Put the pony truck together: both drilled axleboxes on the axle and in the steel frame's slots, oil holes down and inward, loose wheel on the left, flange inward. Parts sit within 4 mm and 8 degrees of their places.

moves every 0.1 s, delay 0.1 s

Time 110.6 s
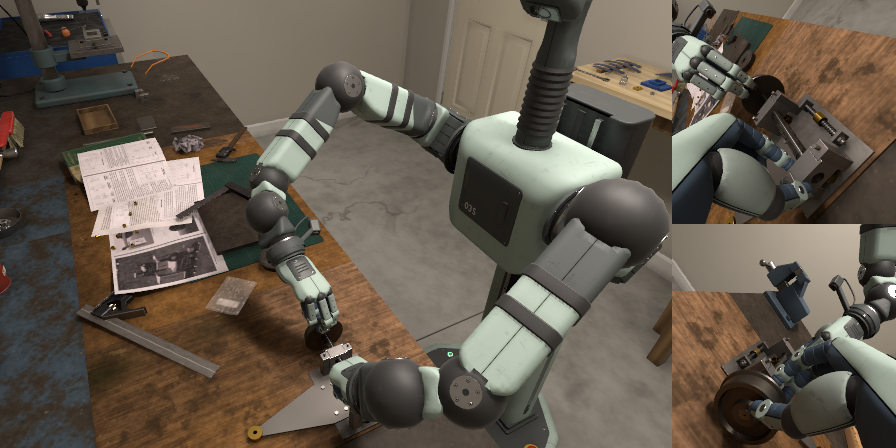C537 R498644375514595473557470423011t519525605i520550603m505548601r492534555e507576458 L512648341500600500544500410006t513475604i513451605m505462553r491463546e576568344

R502500500
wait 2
R502502500t499514496i499494498m500495497
Rt501500500i500499500m500499500
Rt500499500i500501500m500501500
hold
Rt499500500i500501500m500501500
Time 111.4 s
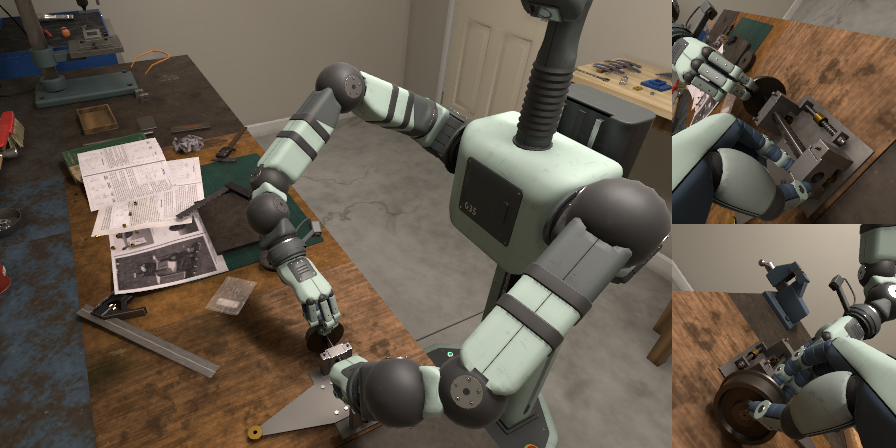C537 R498644374514595472557470424015t520523606i520551603m505549602r492534555e506577458 L512648341500600500544500410006t513475604i513451605m505462553r491463546e576568344

R501500502t499500500i500501500m500501500
Rt499496499i500505500m500505500
Rt496490498i500511501m500511502
Rt494487498i500515502m500515503
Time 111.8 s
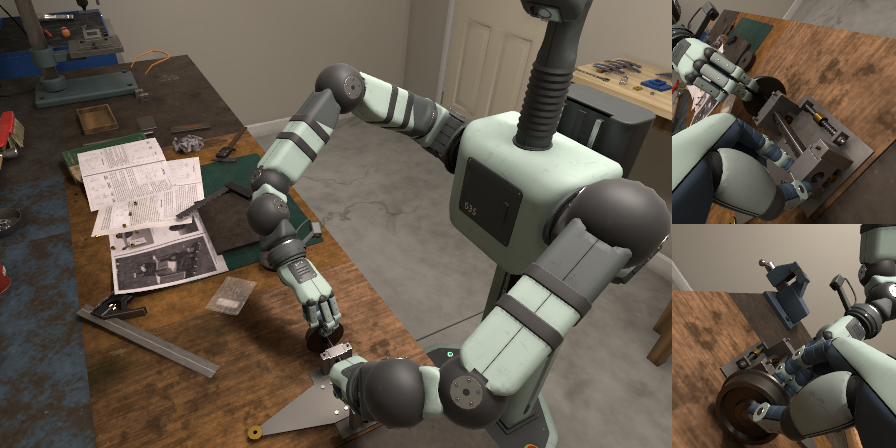C537 R499645375514595472557469424020t519521605i520554603m505553601r492534555e506577458 L512648341500600500544500410006t513475604i513451605m505462553r491463546e576568344

Rt495488499i500516502m500517503
Rt497490500i500515501m500515502
Rt498491501i500514500m500514501
Rt499491500i500511500m500511500
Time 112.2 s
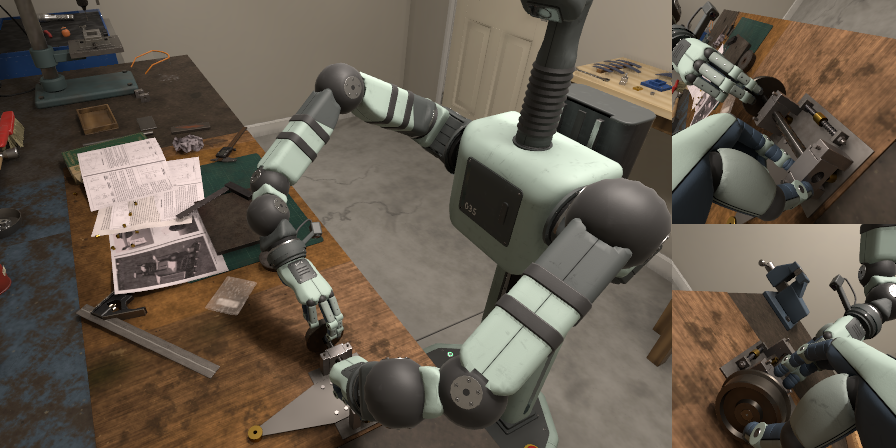C537 R499645375514595472557469424050t514508604i520572605m505570605r492534555e506577458 L512648341500600500544500410006t513475604i513451605m505462553r491463546e576568344

Rt499494500i500506500m500506500
Ri500501500
hold
Ri500498500m500499500
Ri500498500
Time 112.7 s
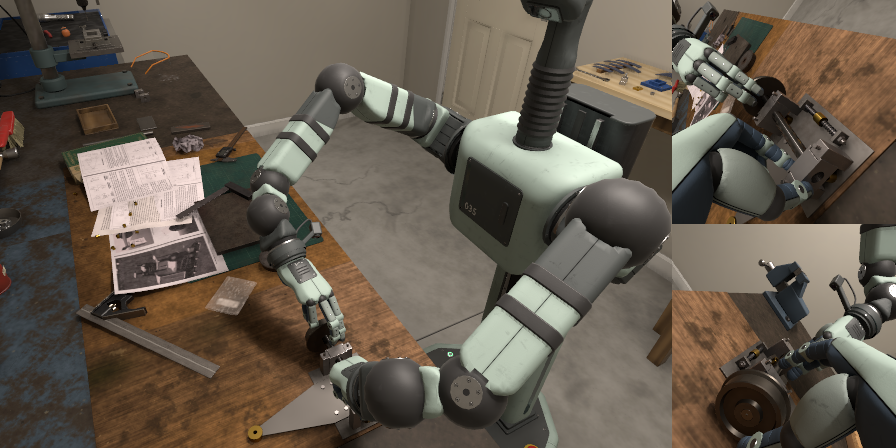C537 R499645375514595472557469424068t512499604i520580605m505579605r492534555e506577458 L512648341500600500544500410006t513475604i513451605m505462553r491463546e576568344

hold
R500499503
R500499503500501499500
R501499502499503498500
R502499500498504498500
R502500500497504497500 L500499502
